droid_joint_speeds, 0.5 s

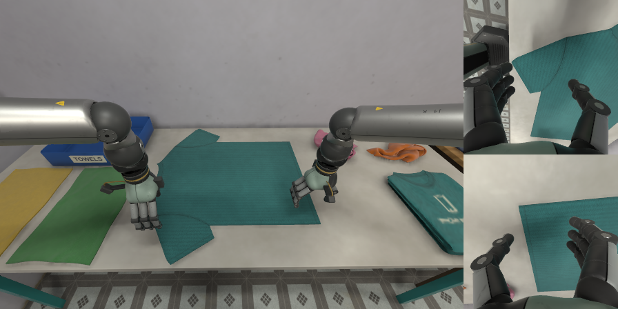R joints 113 43 -128 105 -65 11 58, 520 -275 119, 0 0 -100, 0 100 0, 92, tips 0 -56 145, 23 54 147, 0 54 147, -23 54 147. L joints 118 46 -121 122 -72 11 -11, 450 233 170, 0 1 -100, 99 12 0, 93, tips 0 57 145, 23 -53 147, 0 -53 147, -23 -53 147. Torso joints 738. Base. Head 0 42. Camera 139 0 671, 74 0 -67, 0 -100 0

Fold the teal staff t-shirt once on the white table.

[-0.08, 0.07, 0.02, 0.02, 0.01, -0.09, -0.04, 0.34, 0.000, 0.010, 0.001, 0.000, -0.005, 0.000, 0.000, -0.005, 0.000, 0.000, -0.005, 0.000, -0.16, -0.08, 0.06, 0.14, 0.04, -0.15, 0.89, 0.35, 0.000, -0.008, 0.000, 0.000, 0.008, 0.000, 0.000, 0.008, 0.000, 0.000, 0.008, 0.000, 0.000, 0.000, 0.000, 0.000, 0.00, 0.00]
